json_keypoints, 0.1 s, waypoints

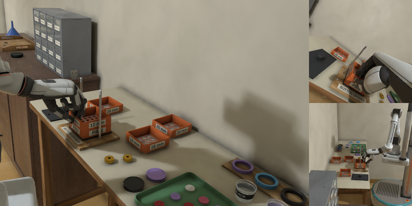R 328 440 875, 42 6 -90, 88 20 43, 0, tips 21 55 176, 33 75 178, 9 77 178, -14 60 80, -31 60 72. Base. Camera 179 -520 1331, 40 84 -38, 92 -39 9
{"arm": {"points": [276.6, 432.5, 983.0, 318.6, 437.6, 870.3, 336.5, 441.7, 879.0], "thumb": [21.4, 54.6, 176.0], "index": [33.4, 75.4, 177.9], "middle": [9.2, 77.1, 177.8], "ring": [-14.0, 60.0, 79.6], "little": [-31.3, 59.8, 72.4]}, "base": [0.0, 0.0, 0.000]}

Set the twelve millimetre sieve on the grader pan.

{"arm": {"points": [277.1, 432.0, 983.8, 318.7, 437.6, 870.9, 336.4, 441.6, 879.4], "thumb": [22.4, 60.6, 174.0], "index": [32.4, 72.4, 176.9], "middle": [8.2, 73.1, 175.8], "ring": [-14.2, 60.3, 79.2], "little": [-30.3, 58.8, 73.0]}, "base": [0.1, -0.2, 0.000]}
